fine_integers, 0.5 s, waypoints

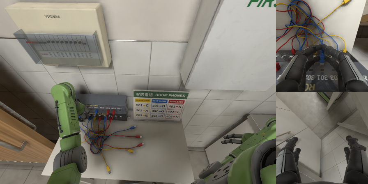R 243 -561 981, 0 0 -100, 77 64 0, 126, tips 18 -74 147, 18 74 147, -18 74 147, -18 -74 147. L 524 298 982, 1 -1 -100, 18 98 -1, 0, tips 19 5 147, 18 -6 146, -18 -11 145, -18 13 145. Base. Camera 112 -9 1654, 66 -7 -75, -11 -99 0
24272,-56100,98063,13311,28437,33,12610,1843,-7384,14667,1842,7366,14673,-1842,7366,14673,-1842,-7366,14673,52388,29834,98245,2791,31216,-123,0,1877,465,14693,1842,-574,14598,-1842,-1126,14538,-1842,1288,14531,0,0,0

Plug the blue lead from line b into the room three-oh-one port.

24209,-56123,98066,13308,28434,45,12610,1843,-7381,14669,1842,7362,14674,-1842,7362,14674,-1842,-7362,14675,53143,29690,98855,2808,31082,3,54,1801,-2695,12535,1842,3472,11455,-1842,2815,11799,-1842,-2643,11890,-3,-6,-1
